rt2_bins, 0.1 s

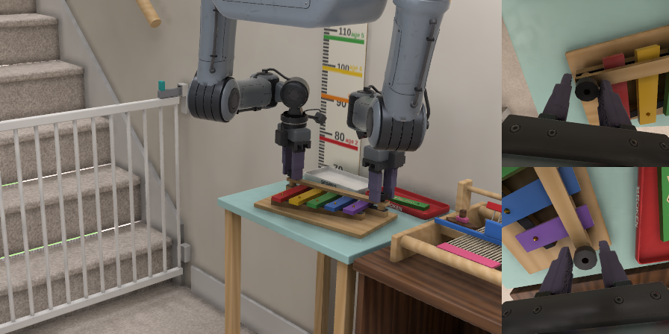R 344 43 67, 1 0 -100, 100 -6 1, 38. L 306 300 68, 0 0 -100, -29 -96 0, 38. Base. Camera -933 -908 622, 64 71 -30, 74 -67 1

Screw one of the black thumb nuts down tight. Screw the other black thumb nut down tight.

0 128 128 128 128 129 156 152 128 128 128 128 128 156 153 128 128 128
